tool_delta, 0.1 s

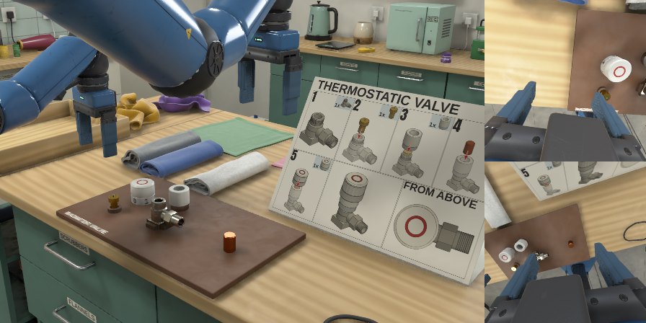R 46 234 908, 0 100 0, 68 0 -73, 94. L -308 382 1094, 0 100 0, 68 0 -73, 94. Camera 503, 0 36 93, 100 -1 0

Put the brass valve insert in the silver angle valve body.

R500500500 L500500500500500500460
